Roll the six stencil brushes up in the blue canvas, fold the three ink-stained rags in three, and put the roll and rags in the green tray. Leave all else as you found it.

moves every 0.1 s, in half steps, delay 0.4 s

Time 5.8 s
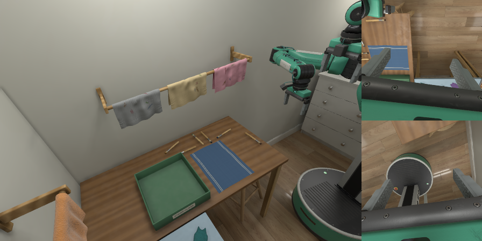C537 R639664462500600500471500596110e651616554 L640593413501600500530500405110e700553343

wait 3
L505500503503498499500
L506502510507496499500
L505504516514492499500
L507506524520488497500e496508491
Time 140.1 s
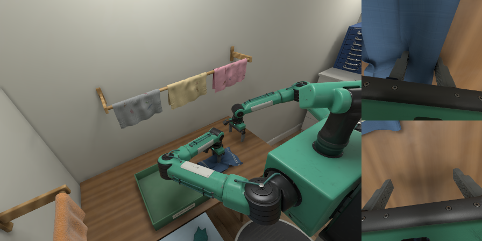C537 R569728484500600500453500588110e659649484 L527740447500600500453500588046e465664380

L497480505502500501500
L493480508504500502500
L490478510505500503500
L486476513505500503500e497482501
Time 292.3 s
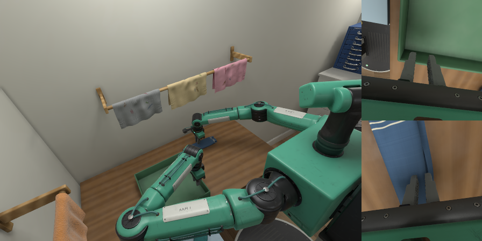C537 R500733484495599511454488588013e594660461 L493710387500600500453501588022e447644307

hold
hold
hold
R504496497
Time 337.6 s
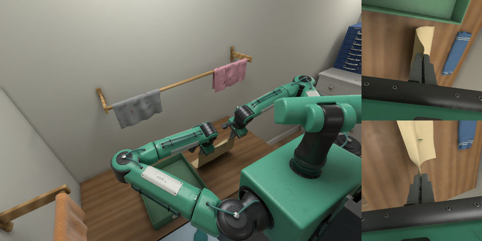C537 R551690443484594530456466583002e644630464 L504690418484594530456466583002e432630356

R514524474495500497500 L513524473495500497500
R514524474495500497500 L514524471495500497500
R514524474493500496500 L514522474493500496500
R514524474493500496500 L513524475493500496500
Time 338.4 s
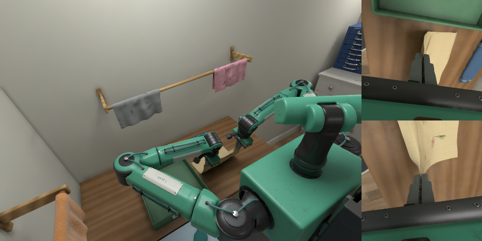C537 R557701431489597521455476586002e643636464 L510701406489597521454476586002e432635357

R514526474493500496500 L513526475493500496500
R513526475493500496500 L512526474493500496500
R512528477493500496500 L512526474493500496500e501512503
R511528476493500496500 L513528475491500495500
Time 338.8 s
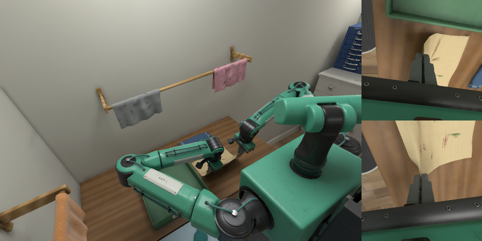C537 R560708425492599515454483587002e642640465 L513708400492598516454482587002e433640358

R511526476493500496500 L512528477491500495500
R512528477493500496500 L512528477493500496500
R512528477493500496500 L512528477493500496500
R512528477493500496500 L511528479493500496500
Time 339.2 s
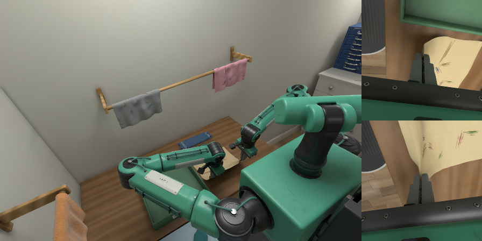C537 R562713421494599510454488588002e642643465 L515713396494599511453487588002e433643359

R511524481493500496500 L511524481493500496500
R509520484495500497500 L509520484495500497500
R506514489496500498500 L507514488496500498500
R504508493 L505508491
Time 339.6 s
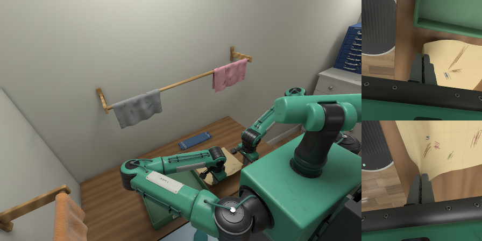C537 R565720416497600505454495588002e641648465 L518720391498600505453494588002e433648359

R503504495498500499500 L503502495498500499500
hold
hold
hold
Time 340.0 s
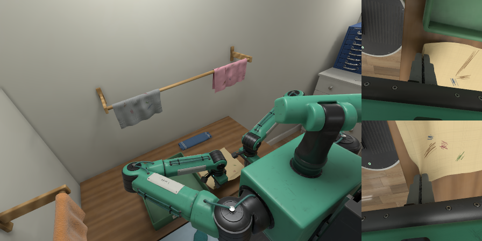C537 R567725413500600501453499589002e641652465 L520725388500600501453499588002e433652360

R498496504 L498498504
R496494507498500499500 L496496507498500499500
R493490512495500497500 L493492512495500497500
R490488518493500496500 L489488519493500496500
R489488521490500497500 L486488522491502495500
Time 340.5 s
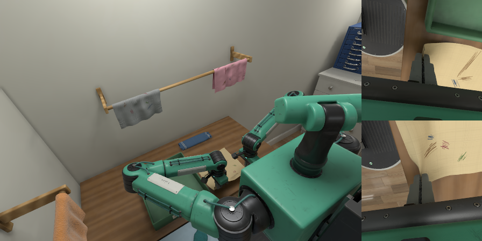C537 R567725412500600500453500588002e641652465 L520725387500600500453500588002e433652359

R486488522489500496500 L488490523488502493500
R485488524488500493500 L488492523486500492500
R487490525486500492500 L488492523485500494500
R488492523484500491500 L488492523485500494500
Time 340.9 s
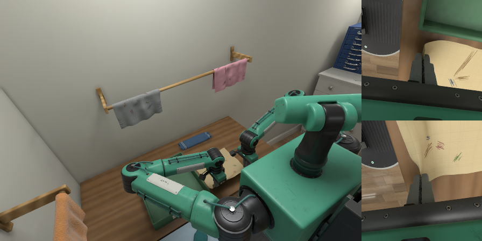C537 R565724415502600497454504588002e641651465 L518724390502600497453504588002e433651359

R488494523484500491500 L488494523484500491500
R488498523484500491500e486502501 L488498523484500491500
R488500523484500491500e487502502 L488502523484500491500
R488502523484500491500 L488504523484500491500e510508515
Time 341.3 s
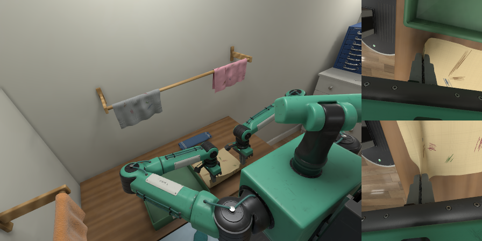C537 R562722421507599487454515587002e642650465 L515722396507599486454516587002e433650358

R488506523484500491500 L488506523484500491500
R489508521484500491500 L489506521484500491500
R489508521484500491500 L489508521484500491500
R489510521484500491500 L490510522484500491500
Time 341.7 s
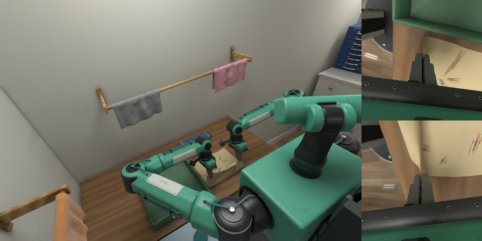C537 R559721426513596474456529585002e639650465 L512722401514596474456530585002e433652359

R489514519484500491500 L490514518483500493500
R491516516486500492500 L490518518485500494500
R491518516486500492500 L491520516486500492500
R493520517486500492500 L492520514486500492500
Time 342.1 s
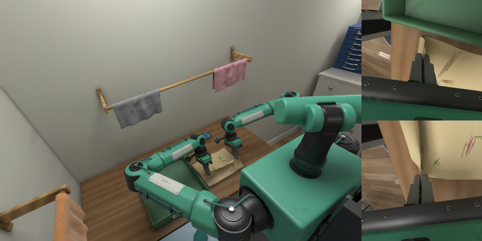C537 R556723432520590462458543580002e635653465 L509723407521590462458543580002e435654362

R492522514485500494500 L492520514486500492500
R493522512486500492500 L493522512486500492500
R494524511486500492500 L494524511488500493500
R495524509489500494500 L496526507489500496500
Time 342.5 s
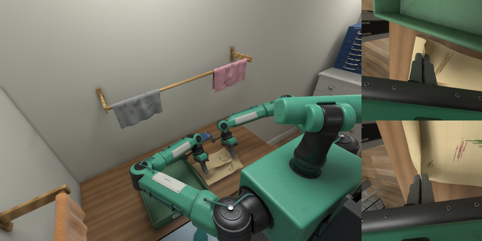C537 R554728437526583450462556573002e629659465 L507728412527583450462557573002e439660367

R497522505491500495500e475516496 L497522505489500496500e520516518
R499516502493500496500 L499516502493500496500
R499510502495500497500 L499510502496500498500
L500504500498500499500
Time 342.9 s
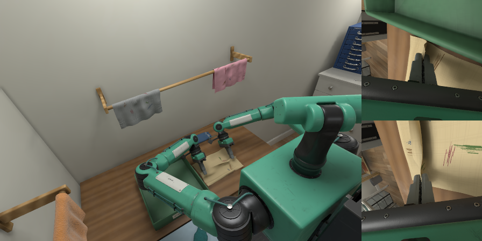C537 R552733439530576442465565567002e625664464 L505733414531576443465565567002e442665369

R501500498 L501500498
hold
hold
hold
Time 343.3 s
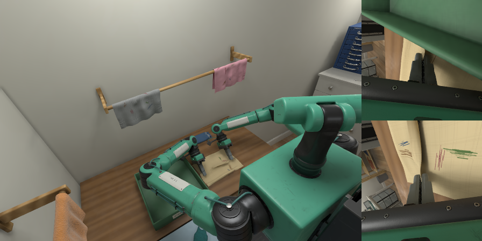C537 R552737441533571437467571563002e621667463 L505737416533571438467570563002e445668372

hold
L500498500498500499500
R500500500500500500510 L499496502498500499510
R499500502500500500504 L499496502500500500505
R499498502502500501497 L498496504502500501496
R499496502
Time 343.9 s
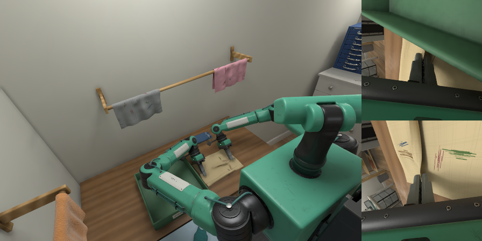C537 R552737441533571438467570563002e621667463 L505737416533571438467570563002e445668372

R499496502502500501500 L500498500504500502504
R499498502504500502500 L499498502505500503500
R498498504505500503504 L497496505505500503500
R494496511509500505500 L494496511507500504500
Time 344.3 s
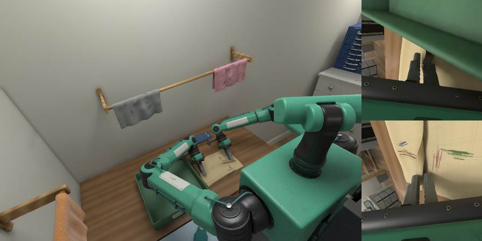C537 R551737441532572438467570563009e621666463 L504737417533571438467570563006e446668372

R490496518511500506500 L490496518511500506504
R489496521512500507500 L489496521513500505500
R487494525516500509504 L488496523517500507500
R487490525520500509500 L487492525519500511500
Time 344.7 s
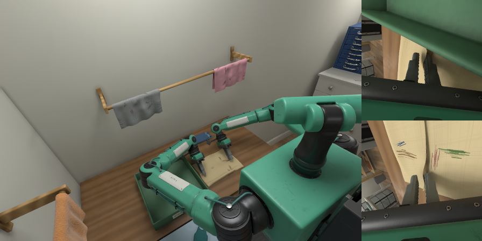C537 R551737442531574440465567565013e621666463 L504736418531574440465567565010e445667372

R488490523524500511504e504474505 L489488524523500512506e495472502
R489488521526500514500 L489488521526500514500
R489486521528500515500 L488486523528500515500
R489486524528500515500 L488488523528500515500
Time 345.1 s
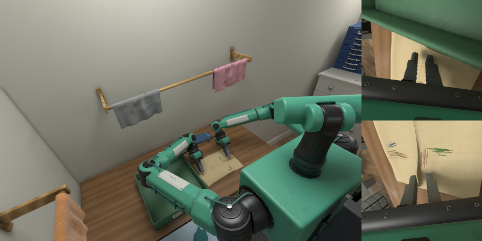C537 R548736448527582449462558572017e621663464 L501736423527581449462558572014e445665372

R489490524528500515504 L489488524529500514504
R492494527528500515500 L488494526529500514500
R492500532528500515500 L488500530528500515500
R492504532526500514500e511486501 L488504530526500514500
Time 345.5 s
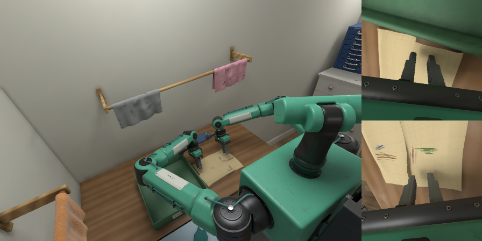C537 R545734453518593467457538582021e624658465 L498733429518593466457538582020e442658371

R494506528525500513500 L490506526525500513500
R496504520518500510500 L493504521518500510500e503494504
R498502512511500506500 L496502511511500506500e503496504
R499500506505500503500 L497500505507500504500e503498504
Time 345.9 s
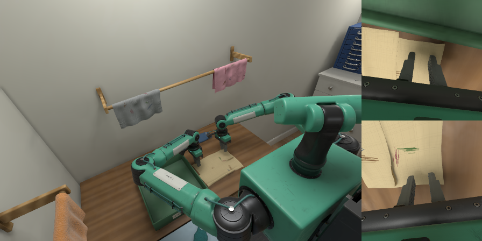C537 R543734461505599490453511588025e629653466 L495733436506599490454512588024e440654368

hold
L501498498
hold
hold
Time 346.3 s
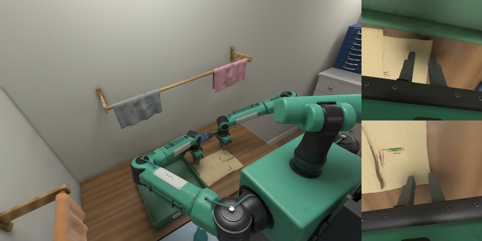C537 R542735464500600499453501588025e631652466 L494734439500600499454501589024e440653369

hold
R501502498 L501502498
R502504501503500499500 L498506499
R502508501 L498510499
R500510500500500500497 L498514499500498500497
R500512500 L498514499
R500512500 L498514499
